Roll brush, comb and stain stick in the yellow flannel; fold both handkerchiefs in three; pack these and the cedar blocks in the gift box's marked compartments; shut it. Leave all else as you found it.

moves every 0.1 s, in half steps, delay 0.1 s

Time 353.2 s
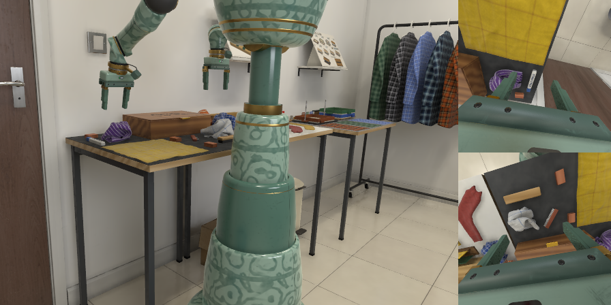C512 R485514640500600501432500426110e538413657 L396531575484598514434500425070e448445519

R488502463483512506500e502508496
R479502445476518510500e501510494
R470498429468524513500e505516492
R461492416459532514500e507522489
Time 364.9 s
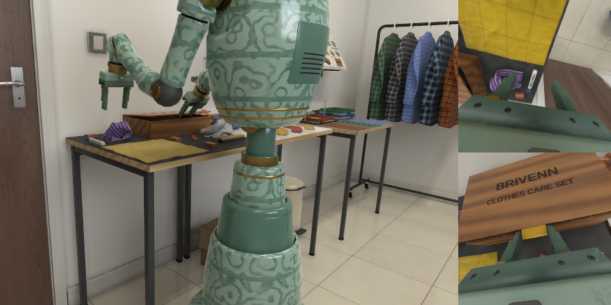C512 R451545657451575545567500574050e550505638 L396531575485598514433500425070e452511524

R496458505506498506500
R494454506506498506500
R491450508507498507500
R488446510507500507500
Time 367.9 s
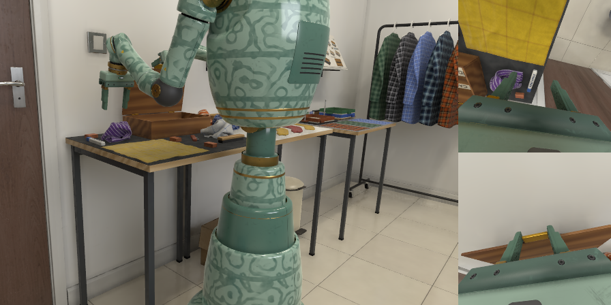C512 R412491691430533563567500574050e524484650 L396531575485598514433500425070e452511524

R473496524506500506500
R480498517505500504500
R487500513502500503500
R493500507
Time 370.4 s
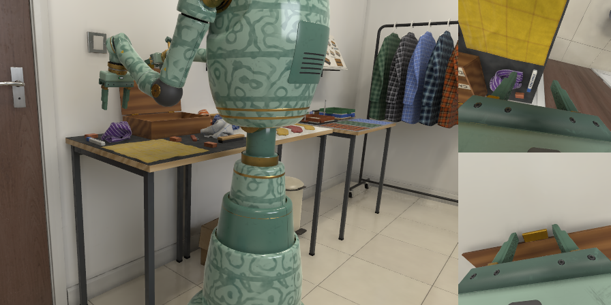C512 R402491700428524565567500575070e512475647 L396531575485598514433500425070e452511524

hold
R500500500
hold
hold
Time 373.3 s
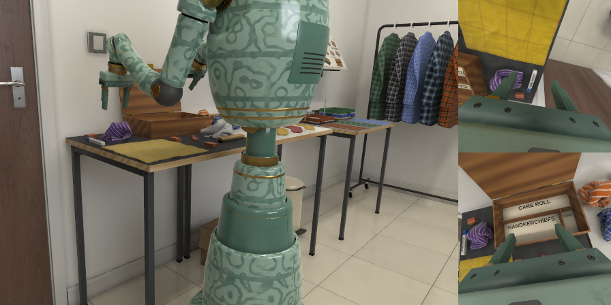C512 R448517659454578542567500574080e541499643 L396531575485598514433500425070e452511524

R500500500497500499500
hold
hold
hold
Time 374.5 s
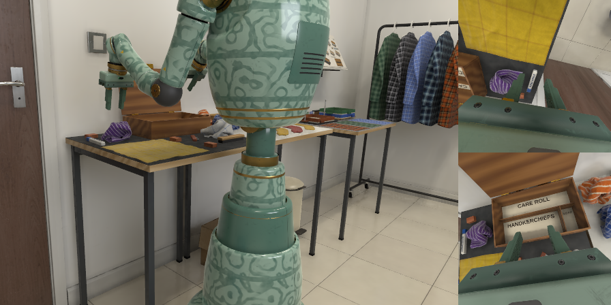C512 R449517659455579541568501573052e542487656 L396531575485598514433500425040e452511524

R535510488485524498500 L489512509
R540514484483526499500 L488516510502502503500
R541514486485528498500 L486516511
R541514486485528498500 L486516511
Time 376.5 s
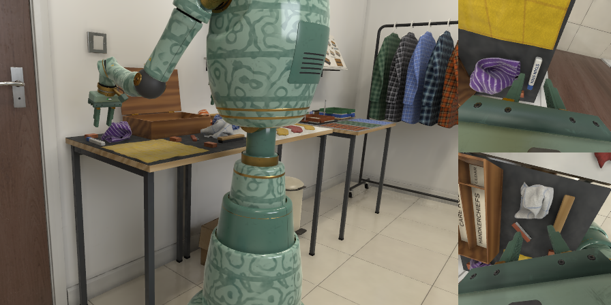C512 R490532643489599512594514470052e564496650 L380549588478595520432499427040e440506522

R543532478490530495500 L486514511502500503500
R543538478490530492500 L486514511
R537540479490530492500e524512482 L486514511504502502500
R527536483491526494500e519514481 L488514510
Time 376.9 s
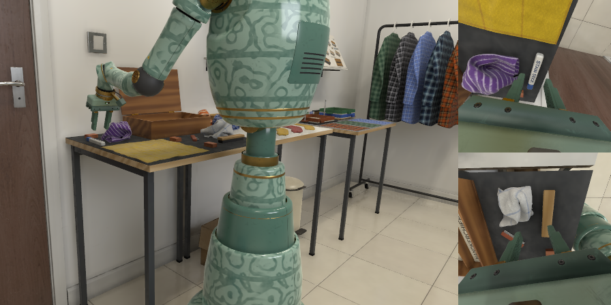C512 R498540639495600506585507449052e571497649 L376553590476595521432499427040e438504524

R521532484492522495500 L490512506
R518524487494518494500 L493508507501500502500
R514516491495512496500 L494506506
R507508496497508499500
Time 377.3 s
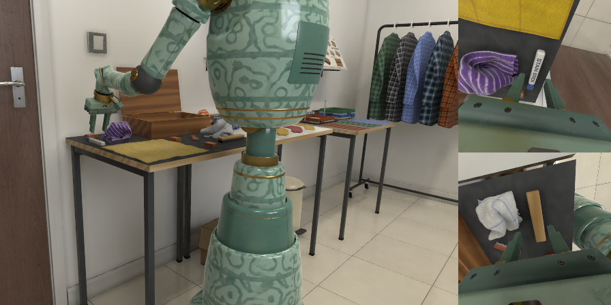C512 R503546636500600501576501435052e574499645 L374555592475594523431499428040e436503525

L500500500
R502500499
hold
hold
R499506498 L498504501
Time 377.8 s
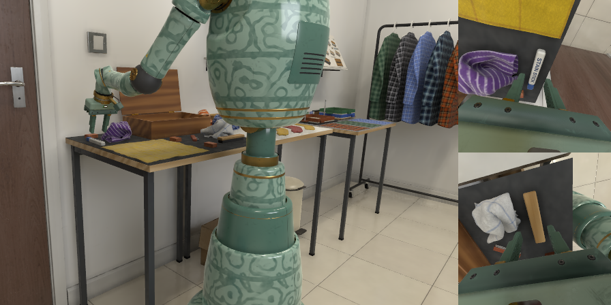C512 R503547635500600500574500433052e575499645 L374556592475594523431499428040e436503526

R499516498 L497508502
R502530499 L496514505
R502540499 L494522506
R501546502 L493524507
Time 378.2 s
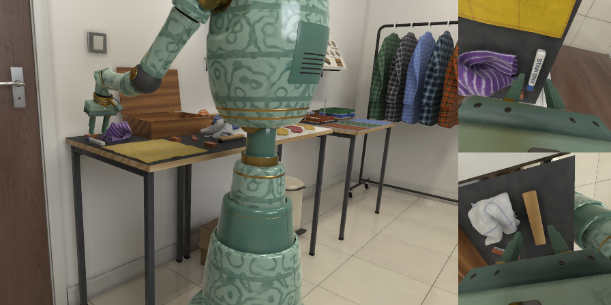C512 R503551635500600500574500433052e576500643 L373558593475594523431499428040e436502527

R502546499 L492524505
R502540499 L493522504
R502536499 L493518504
R500528500 L495514503
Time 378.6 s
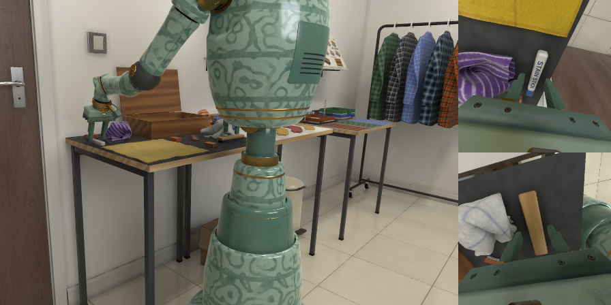C512 R504561635500600500575500433052e576503640 L371563594475594523431499427040e434500530

R500520500 L498510504
R502510499 L499506503
L500502500
hold
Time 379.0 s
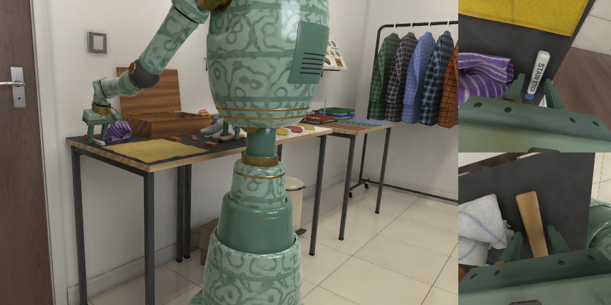C512 R504566635500600500575500433052e576504638 L370566595475594523431499427040e433499532

hold
hold
R500500500 L500502500
L500506500
L502506499
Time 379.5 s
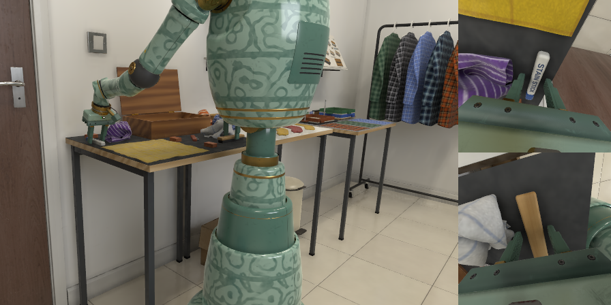C512 R504566635500600500575500433052e576504638 L370567595475594523431499427040e433498532

L502504499
L500500500
L500500500500500500500
hold
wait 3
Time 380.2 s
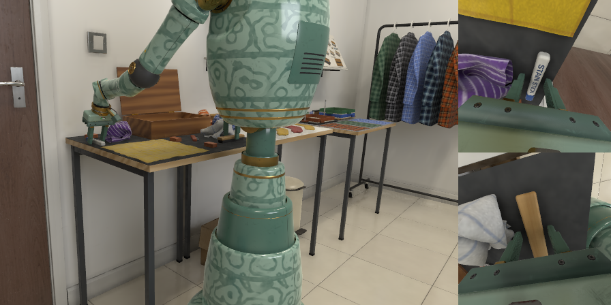C512 R504566635500600500575500433052e576504638 L370567595475594523431499427040e433498532

L502498499
L502496499
hold
hold
hold
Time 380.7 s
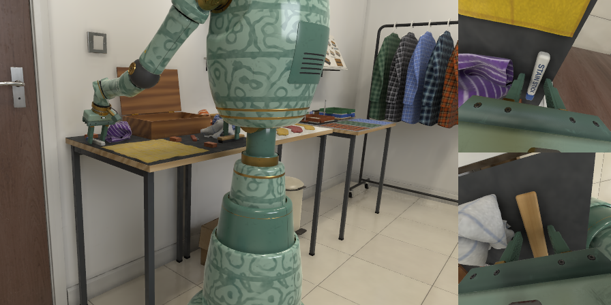C512 R504566635500600500575500433052e576504638 L370566595475594523431499427040e433499532

R500500500500500500497 L500498500500500500497
L500498500500500500497
R500498500500500500497 L500498500500500500497
hold
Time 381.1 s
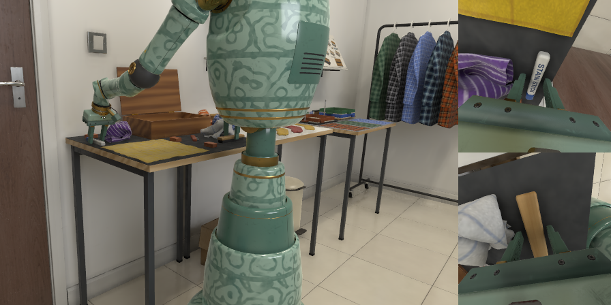C512 R504566635500600500575500433045e576504638 L370566595475594523431499427034e433499532

R502500499500500500497 L500500500500500500497
hold
R500500500500500500497 L502498499500500500497
hold
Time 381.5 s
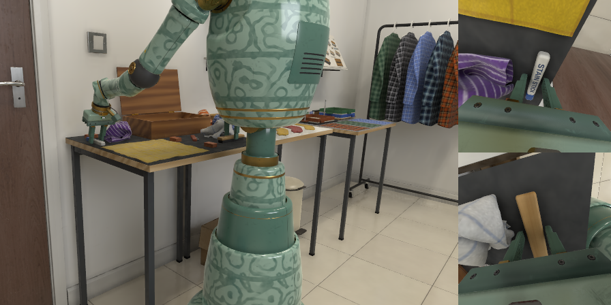C512 R504566635500600500575500433039e576504638 L370566595475594523431499427028e433498532

R500498500500500500497 L499500498500500500497
hold
R502500499500500500497 L500498500501500502497
hold
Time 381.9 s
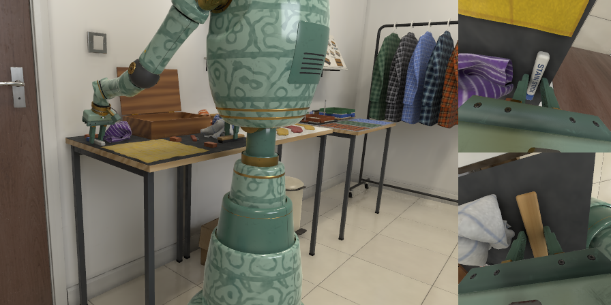C512 R504566635500600500575500433033e576504638 L370566595475594523431499427022e433499532

R500500500500500500497 L502500499500500500497
R500498500
R500498500500500500497 L500500500500500500497
hold
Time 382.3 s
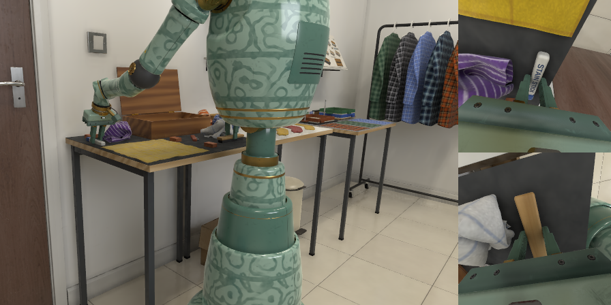C512 R504566635500600500575500433031e576504638 L370566595474594523431499427018e434499531

R500500500500500500497 L500498500500500500497
R500500500500500500497
R499498498500500500497 L502500499500500500497
R501498497500500500497 L502500499500500500497
R502500499500500500497 L500498500500500500497
R501500502500500500497 L500498500500500500497
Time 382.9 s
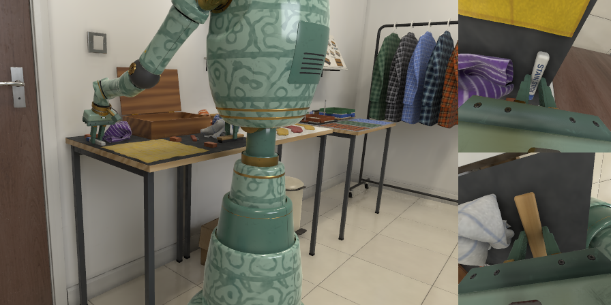C512 R504566635500600500575500433031e576504638 L370566595474594523431499427017e434499531

R500498500500500500497 L500500500500500500497
L502500499500500500497
R500500500501500502497
R500500500501500502497
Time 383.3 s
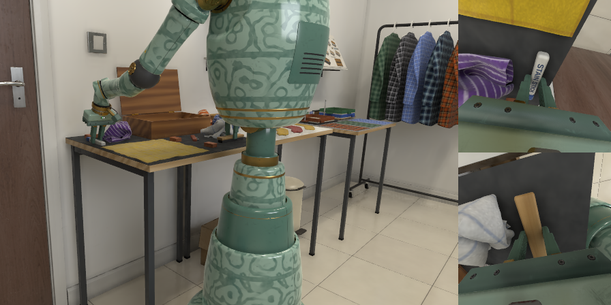C512 R504566635500600500575500433031e576504638 L371566595474594523431499427017e434499531

R502498499500500500500 L500498500500500500497
L500500500500500500497
L500496500500500500497
R500492500500500500497 L504482495
R500482500500500500497 L507464493
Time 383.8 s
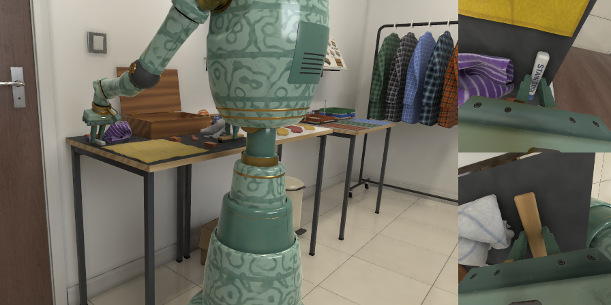C512 R504566635500600500575500433031e576504638 L371566595474594523431499427017e434499531

R502472499500500500497 L514442491
R502464499500500500497 L519426488500502500497
R500462500500500500497 L524430492500506500497
R500462500500500500497 L529446501499512498497
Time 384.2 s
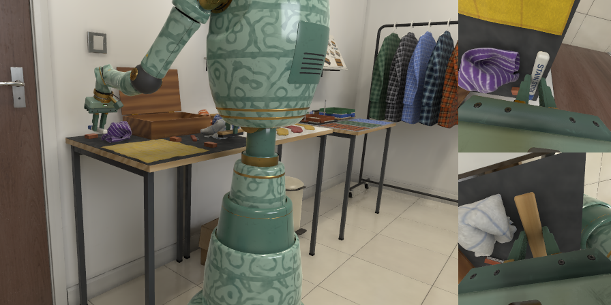C512 R504559635499600500575500433031e577502640 L374552593474594524430499428017e436502526

R500462500499500498497 L529462505499522498497
R500462500499500498497 L526474507500530500497
R497462499502500499497 L524480508500532500500
R494464499502500499497 L528482511501532497500
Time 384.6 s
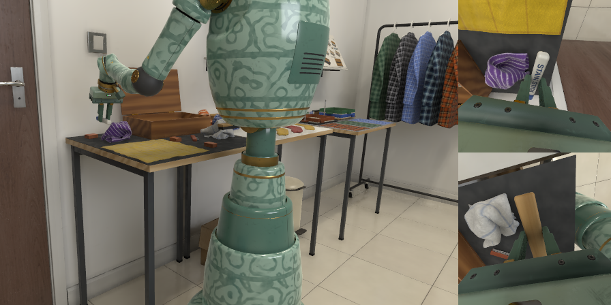C512 R504551635500600500574500433031e576500644 L380545594479594527418499442017e437504524

R488466500500500500497e483496511 L531482511501532497500
R484466501500500500497e478496509 L531482511500532500500
R478470499499500498497 L532482510500532500497
R473474498499500498497 L532482510500530500497
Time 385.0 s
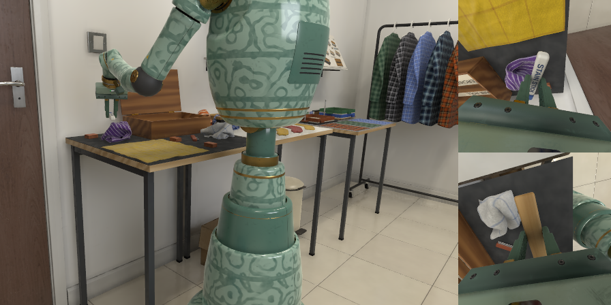C512 R501543635500600500574500433031e572499646 L387541597487594532407499464017e437504523

R469480500500500500500 L534484512500530500497
R466484502500500500497 L534484512500532500497
R464486504500500500497 L531484511502532499497
R464490504501500502497 L531488511501532497497
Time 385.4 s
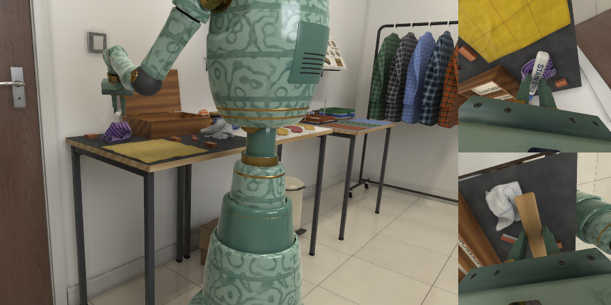C512 R494539636501600500574499433031e564497649 L394537599494594534401499487017e437504523

R464492504499500503497 L534490512499532498497
R464492506498500501497 L535490511500532500497
R465494508500500500497 L538490512500532500497
R464496506e464504492 L539492513500532500497
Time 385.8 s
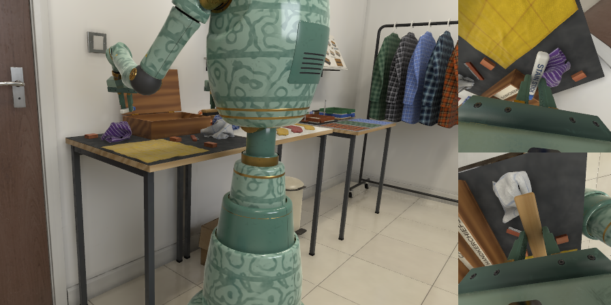C512 R485538637500600499574499433031e556497649 L401535602503594534401499512017e436503524

R463498509500500500497 L539494513502532499497
R464498511500500500497 L541496512502532499497
R464498511501500502497 L541498512500530500497
R465498508501500502497 L539498513500530500497
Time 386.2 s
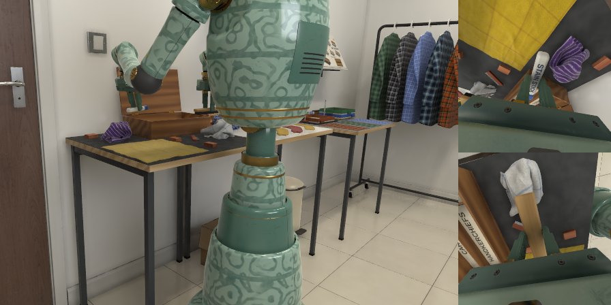C512 R477537639501600499575499433031e548497648 L410534605512594533407499536017e436503525

R464498511501500502497 L542498514500532500497
R466498510500500500497 L539500513500532500497
R469498508500500500497 L532500510500528500497
R474500507 L529498508499522498497
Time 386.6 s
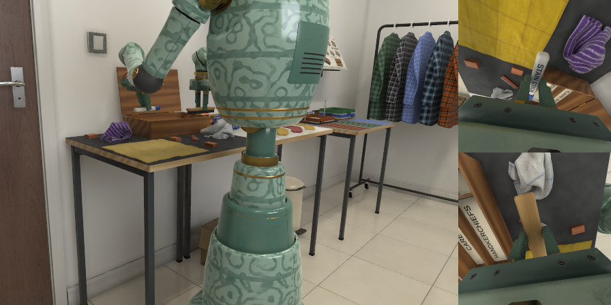C512 R469537641501600499575499433031e541496647 L419534608519594529418499557017e437502528

R480498506501500502497 L522498505499516498497
R488498503501500502497 L517498504500512500497
R494498502501500502497 L508498502500508500497
R497498499500500500497 L503498501502502499497
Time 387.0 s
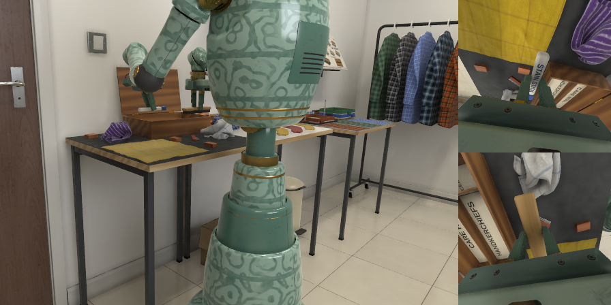C512 R465537642500600500575500433031e537495646 L423534609522594526425499567017e437502530

R502498499500500500497 L500500500502500499497
R502500499 L500500500500500500497
R502500499500500500497 L502498499500500500497
R500498500500500500497 L502498499500500500497
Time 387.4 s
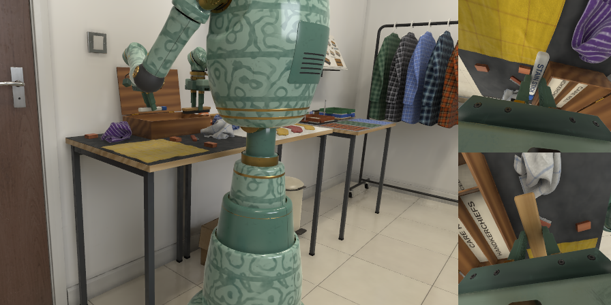C512 R465537642500600500575500433031e537495646 L423534610523594526426499567017e437502530

R500498500500500500497 L499500498500500500497 B496505500
R500498500500500500497 L500500500500500500497 B489513500
R501498494500500500497 L501498494500500500497 B482521501
R502496492502500499497 L502496492501500502497 B477527501
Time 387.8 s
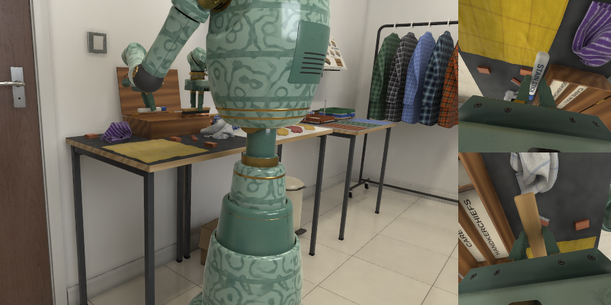C512 R465537638500600499575499433031e536495643 L423535605523594526426500567017e437502527

R501498494502500499497 L500498496501500502497 B475530501
R499498498501500502497 L499498498500500500497 B475530500
R499500503500500500497 L500498500500500500497 B478527500
R501500502500500500497e500504496 L501498502500500500497 B483520501
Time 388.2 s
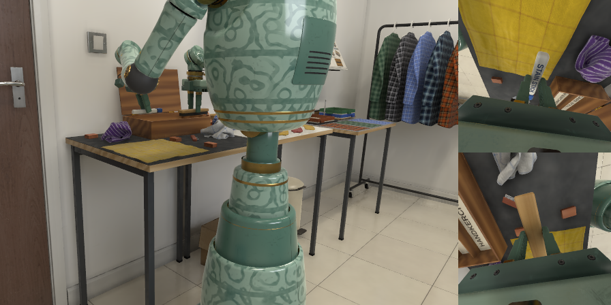C512 R464537620500600500575500433031e535495626 L422534587522594526426499567017e436502510

Re500506496 L501500502500500500497 B490512501
R502500503 L502500503500500500497
R500500504498500501497 L500502504500500500497
L500500504500500500497
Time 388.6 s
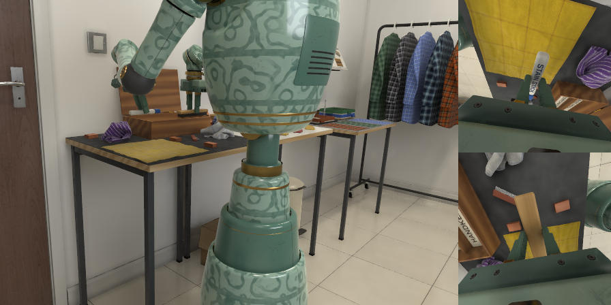C512 R464537614500600500575500434031e535496618 L421534581522594526426499567017e436502502

R502500499500500500497 L502498499500500500497
R502498496500500500497 L501498497500500500497
R502498499500500500497 L500500500500500500497
R501500502500500500497 L501500502500500500497
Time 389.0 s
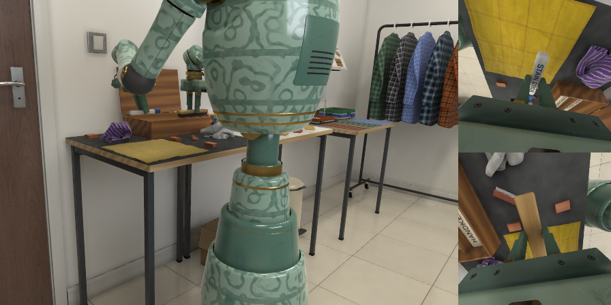C512 R464537614500600500575500434031e535496618 L421534582522594526426499567017e436502502

R500500500500500500497 L502498499500500500497
R499498498500500500497 L501498497500500500497
R499498498500500500497 L501498497500500500497
R502502499500500500497e502498506 L500502500500500500497e492500495
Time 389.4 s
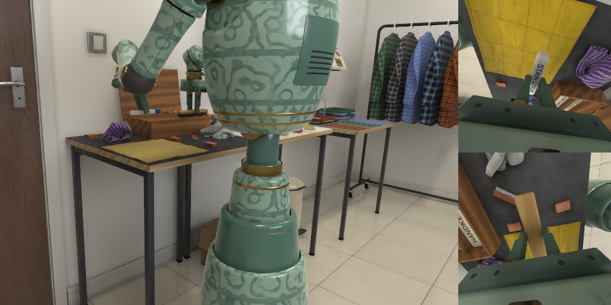C512 R464537614500600500575500434031e535496618 L422534582522594526426499567017e436502502

R502514499500500500497e503492527 L501514502500500500497e471500488
R502532499500500500497e502496541 L500530500500500500497e454508479
R500546500499500498497e501504542 L499546498500500500497e451516479
R500552500499500498497e499512536 L500552500500500500497e456518483
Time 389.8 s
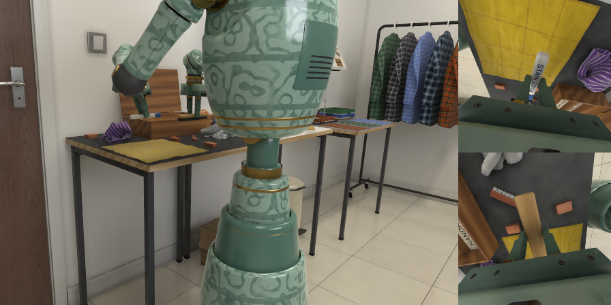C512 R464543614500600500575500434031e535495623 L422540582522594526426499567017e430502500

R502544499e498516530 L500544500502500499497e464520487
R502538499e498518527 L501538497502500499497e468522490
R502538499e496516528 L501538497500500500497e466518491
R502532499e496510531 L500530500500500500497e464514495
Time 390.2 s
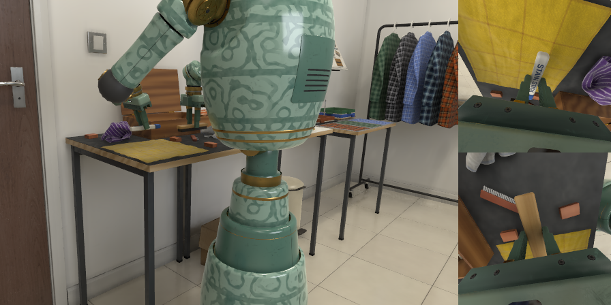C512 R464553614500600500575500434031e534499630 L422550582522594526426499567017e422507496

R500514500e495500529 L500514500500500500497e465504496
Re497492518 L500502500500500500497e476494496
L500498500500500500497
L502498499502500499497
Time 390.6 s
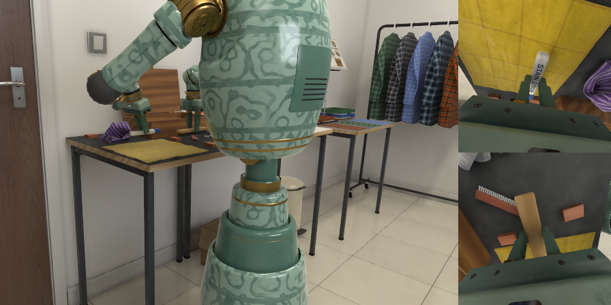C512 R464556615500600500575500434031e533499635 L421553582522594526425499567017e415508495

L502500499502500499497
L500500500500500500497
L503514501500500500497
R502500499 L508534502500500500497
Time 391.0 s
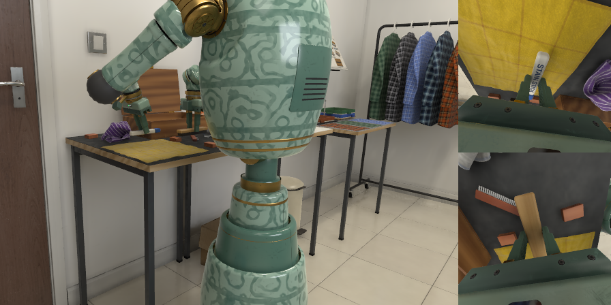C512 R464556614500600500575499434031e533499635 L421553582522594527425499567017e415508495

L510548505500500500497
R502500499500500500497 L511550507500500500497
R500498500500500500497 L509538504500500500497
R500498500500500500497 L503516501500500500497
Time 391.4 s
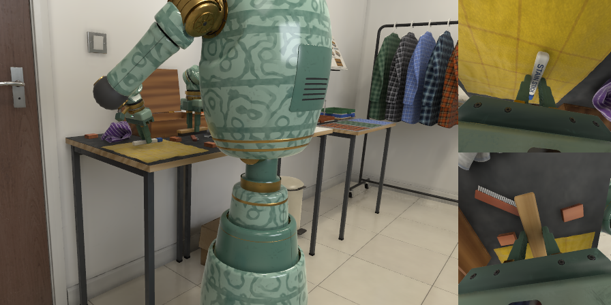C512 R464556614500600500575499434031e533499635 L424563583523594526425500567017e419512496

R502498499501500502497 L500502500501500502497
R502500499501500502497
R500500500500500500497 L502498499500500500497
R499500498499500498497 L501498497500500500497
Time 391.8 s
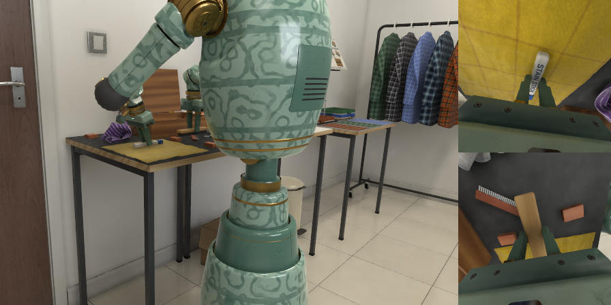C512 R464556614500600500575500434031e534499635 L424564583522594527426499567017e420513497

L499498498500500500497
R502498499 L500500500500500500497
R502498499501500502497 L500498500500500500497
R500498500501500502497 L502498499500500500497
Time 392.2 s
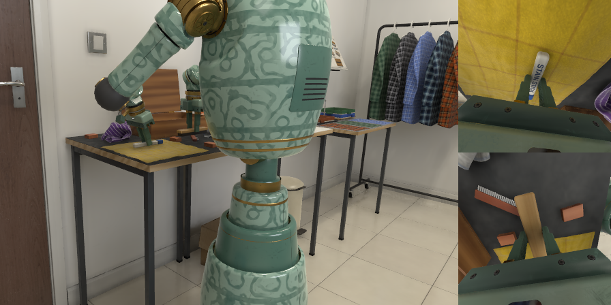C512 R464556614500600500575500434031e533499635 L424564583522594527426499567017e419513496

R500500500500500500497 L502500499500500500497
R500500500500500500497 L500502500500500500497
L500504500500500500497
R502498499500500500497 L500506500500500500497
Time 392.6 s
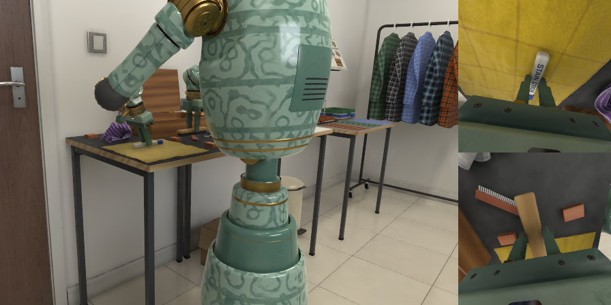C512 R464556614500600500575500434031e533499635 L424565583522594526426499567017e420513497

R502498499500500500497 L502508499500500500497
R502498499500500500497 L502506499500500500497
R502500499500500500497 L502506499500500500497
R500500500500500500497 L500506500500500500497
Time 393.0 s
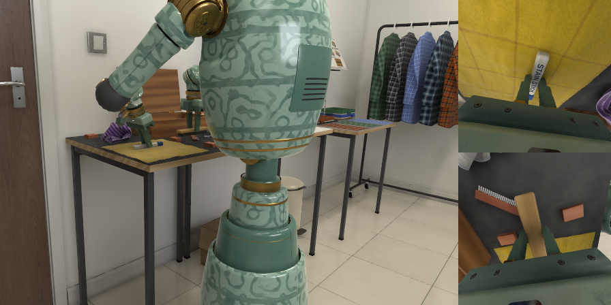C512 R464556614500600500575500434031e533499635 L424566583522594526425499567017e420513497

R500498500500500500497 L500498500
R500498500500500500497
R500498500500500500497
R502498499500500500497 L502500499500500500497
